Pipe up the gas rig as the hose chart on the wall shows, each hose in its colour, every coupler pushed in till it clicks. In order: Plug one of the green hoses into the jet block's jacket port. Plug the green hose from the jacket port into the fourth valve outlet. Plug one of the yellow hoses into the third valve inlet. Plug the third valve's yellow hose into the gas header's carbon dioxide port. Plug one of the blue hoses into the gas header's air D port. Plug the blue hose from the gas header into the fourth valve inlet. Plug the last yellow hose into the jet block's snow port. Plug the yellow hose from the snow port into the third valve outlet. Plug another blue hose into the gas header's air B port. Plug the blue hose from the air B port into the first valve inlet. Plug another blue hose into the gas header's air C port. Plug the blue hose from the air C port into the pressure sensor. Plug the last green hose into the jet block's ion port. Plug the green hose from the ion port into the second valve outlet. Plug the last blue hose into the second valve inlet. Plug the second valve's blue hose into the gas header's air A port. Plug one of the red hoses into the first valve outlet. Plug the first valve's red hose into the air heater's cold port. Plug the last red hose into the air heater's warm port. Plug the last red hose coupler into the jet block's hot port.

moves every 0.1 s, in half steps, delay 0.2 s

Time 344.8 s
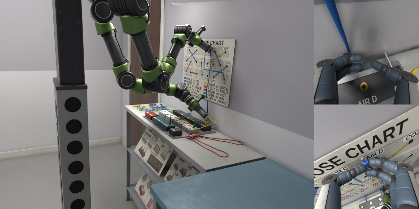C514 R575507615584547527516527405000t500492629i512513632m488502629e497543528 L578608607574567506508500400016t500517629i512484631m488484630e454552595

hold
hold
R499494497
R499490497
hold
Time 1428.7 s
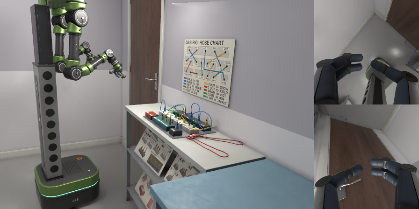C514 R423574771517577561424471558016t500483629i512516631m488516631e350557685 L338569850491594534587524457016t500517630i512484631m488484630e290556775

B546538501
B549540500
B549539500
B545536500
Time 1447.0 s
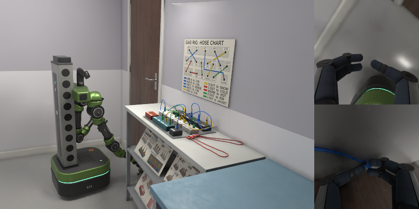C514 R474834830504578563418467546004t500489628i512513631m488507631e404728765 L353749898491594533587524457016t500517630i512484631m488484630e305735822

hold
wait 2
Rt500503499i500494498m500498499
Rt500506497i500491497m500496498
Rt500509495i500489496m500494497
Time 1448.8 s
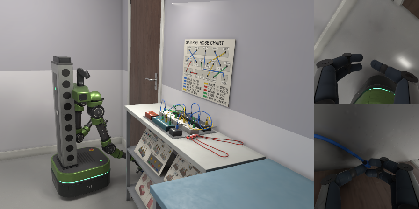C514 R471828829504578563418467546000t500491629i512513632m488504628e396732760 L353749898491594533587524457016t500517630i512484631m488484630e305735822

R493480496503500499500
R486458493504500497500
R476432485505498496500
R470414485507498495500
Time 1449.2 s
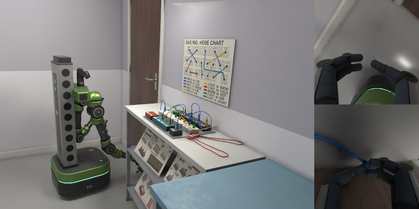C514 R471827829504577563418467546000t500491629i512512632m488504628e396732759 L353749898491594533587524457016t500517630i512484631m488484630e305735822

R466404483507496495500t500504498i500492495
R466400483507496495500t500505497m500499499
R466398483506494496500t500506497i500491494m500498499
R466398483508494497500t500506496i500490493m500497499
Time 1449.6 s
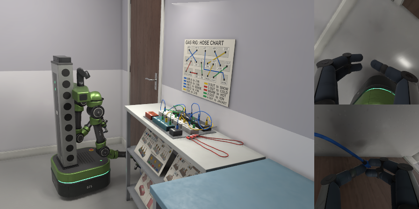C514 R465811826506575566416468544000t500491629i512512631m488504628e382735749 L353749898491594533587524457016t500517630i512484631m488484630e305735822

R467398485508494497500t500507496i500489493m500497499
R467398485506494496500i500488493
R468398488505494498500t500507496i500487492
R469398486505492498500m500498499
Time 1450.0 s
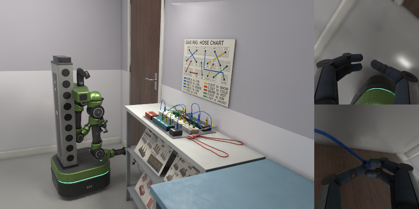C514 R461796824505573569414468540000t500492628i512512631m488502627e375736744 L353749898491594533587524457016t500517630i512484631m488484630e305735822

R469396486507492499500
R469396486505492498500
R468398488505492498500
R470398489505492498500
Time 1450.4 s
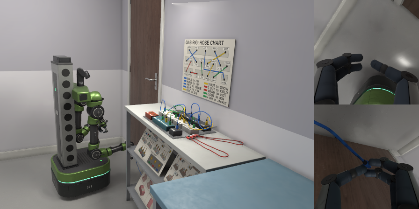C514 R456780821503570571413468536000t500492628i512512631m488501627e368736739 L353749898491594533587524457016t500517630i512484631m488484630e305735822

R471398487507492499500
R471400487507492499500
R474412489504492500500
R479432492504494500500
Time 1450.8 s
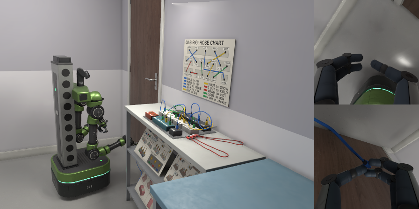C514 R450761819501568573411468531000t500492628i512512631m488501627e364735737 L353749898491594533587524457016t500517630i512484631m488484630e305735823

R487458495
Rt500503500i500489493m500500501
R498492499500498500500t500501501i500491494m500502501
Rm500502501
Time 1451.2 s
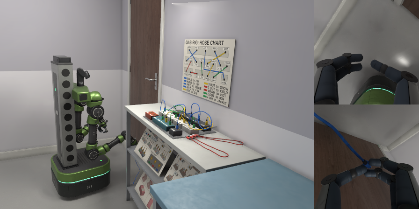C514 R447752818499567575410467528000t500492628i512512632m488501627e364735736 L353749898491594533587524457016t500517630i512484631m488484630e305735823

R500498500
hold
hold
hold
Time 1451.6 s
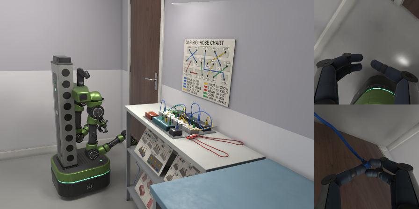C514 R447752818499567574410467528000t500491630i512512632m488503628e364735737 L353749898491594533587524457016t500517630i512484631m488484630e305735823

R500496500 L500496500
R500490500e500492500 L500490500e500492500
R500480500e500482500 L500482500e500482500
R500472500e500472500 L498472499e498472499
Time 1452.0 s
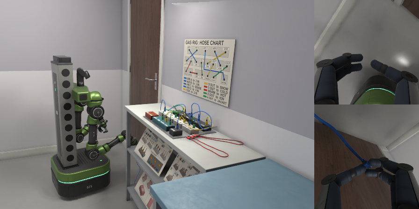C514 R447752818499567574410467528000t500491630i512512632m488503628e364735737 L353749898491594533587524457016t500517630i512484631m488484630e305735823

R498464499e500464500 L498464499e498464499
R498456499e500456500 L498456499e498456499
R498448499e500450500 L500448500e500450500
R500442500e502446501 L500442500e501446503
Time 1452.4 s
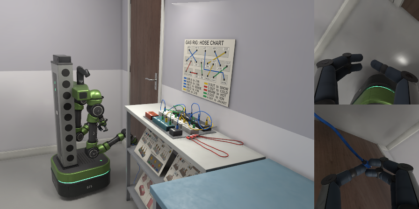C514 R447746818499567574410467528000t500491630i512512632m488503628e364730737 L353743898491594533587524457016t500517630i512484631m488484630e305730823

R500434500e504446502 L500434500e504446506
R500432500e504446502 L500432500e504446506
R500436500e502446501 L500436500e503446504
R500440500e502446501 L498440499e501446503
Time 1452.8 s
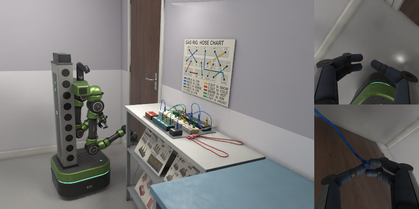C514 R447737818499567574410467528000t500491630i512512632m488503628e364723737 L353735898491594533587524457016t500517630i512484631m488484630e305723823

R500446500e500446500 L498446499e498446499
R499446497e498446499 L498446499e498446499
R499446497e498446499 L500446500e500446500
R498446499e498446499 L500446500e498446499
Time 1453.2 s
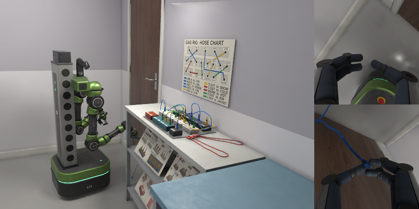C514 R447727818499567574410467528000t500491630i512512632m488503628e364712737 L353724898491594533587524457016t500517630i512484631m488484630e305712823

R500444500e500446500 L500444500e500446500
R500446500e500446500 L499446497e498444499
R500442500e500446500 L499444497e500446500
R498444499e500446500 L498444499e500446500
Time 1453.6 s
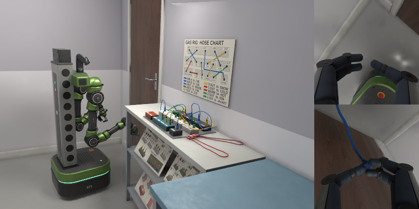C514 R447719818499567574410467528000t500491630i512512631m488503628e364706737 L353716898491594533587524457016t500517630i512484631m488484630e305705824

R498444499e500446500 L500446500e500446500
R498446499e500446500 L500446500e500446500
R500446500e500446500 L500448500e498446499
R500442500e500446500 L498444499e500446500
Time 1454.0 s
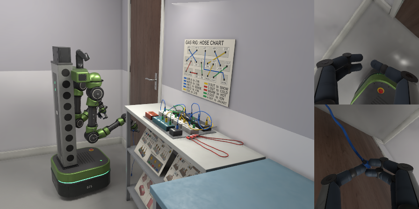C514 R447709818499567574410467528000t500491630i512512631m488503628e364695737 L353706898491594533587524457016t500517630i512484631m488484630e305694824

R500442500e500446500 L498444499e500446500
R498444499e500446500 L498444499e500446500
R498446499e500446500 L500444500e500446500
R498446499e498446499 L500446500e500446500
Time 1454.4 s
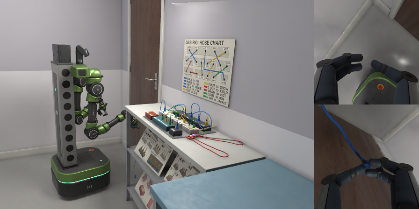C514 R447700818499567574410467528000t500491630i512512631m488503628e364686737 L353697898491594533587524457016t500517630i512484631m488484630e305685824

R500446500e500446500 L500446500e498446499
R500444500e500446500 L498444499e500446500
R501444498e500446500 L498444499e500446500
R499446497e498446499 L498446499e498446499
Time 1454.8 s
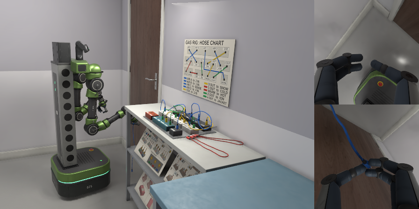C514 R447692818499567574410467528000t500491630i512512631m488503628e364679737 L353690898491594533587524457016t500517630i512484631m488484630e305679824

R498444499e500446500 L498446499e500446500
R498446499e498446499 L499446497e498446499
R498444499e500446500 L499444497e500446500
R498444499e500446500 L500444500e500446500
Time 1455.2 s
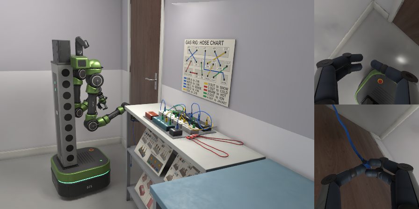C514 R447684818499567574410467528000t500491630i512512631m488503628e364670737 L353681898491594533587524457016t500517630i512484631m488484630e305670824

R498446499e500446500 L500446500e500446500
R500446500e500446500 L500446500e500446500
R500446500e500446500 L498446499e500446500
R498444499e500446500 L498444499e500446500
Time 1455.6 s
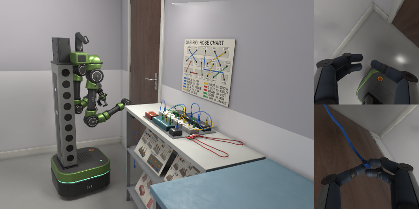C514 R447675818499567574410467528000t500491630i512512631m488503628e364661737 L353672898491594533587524457016t500517630i512484631m488484630e305661824

R498444499e500446500 L498446499e500446500
R498444499e500446500 L498446499e500446500
R498444499e500446500 L498444499e500446500
R499444497e500446500 L498444499e500446500
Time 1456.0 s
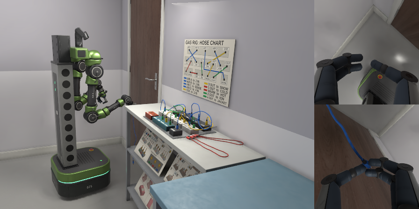C514 R447666818499567574410467528000t500491630i512512631m488503628e364653737 L353663898491594533587524457016t500517630i512484631m488484630e305652824

R499446497e500446500 L498446499e498446499
R499452497e498446499 L498452499e497446496
R500460500e496446498 L499460497e495446493
R500468500e496458498 L499468497e496456494
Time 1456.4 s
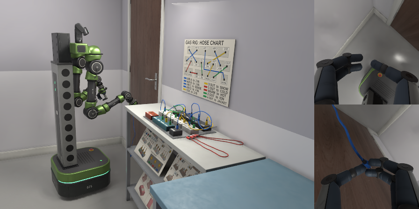C514 R447657818499567574410467528000t500491630i512512631m488503628e364644737 L353654898491594533587524457016t500517630i512484631m488484630e305643823

R498478499e498472499 L501478498e497470496
R498486499 L498486499e500486500
hold
L498496499
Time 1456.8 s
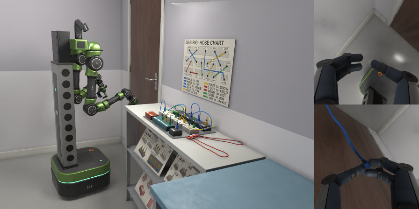C514 R447652818499567574410467528000t500491630i512512631m488503628e364636737 L353649898491594533587524457016t500517630i512484631m488484630e305636822

hold
R498498499
hold
hold
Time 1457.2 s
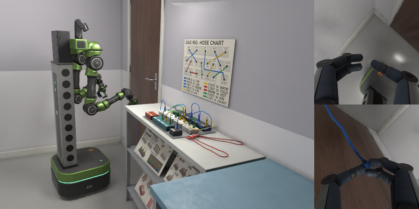C514 R447652818499567574410467528000t500491630i512512631m488503628e364636737 L353649898491594533587524457016t500517630i512484631m488484630e305635822

hold
R498496499 L498496499
R498490499e500492500 L498490499e500492500
R498480499e500482500 L498482499e500482500
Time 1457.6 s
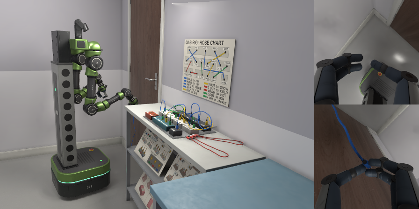C514 R447652818499567574410467528000t500491630i512512631m488503628e364636737 L353649898491594533587524457016t500517630i512484631m488484630e305635822

R498470499e500470500 L498470499e500470500
R499462497e500460500 L498462499e500460500
R499452497e500452500 L498452499e500452500
R499442497e502448501 L500442500e501448503
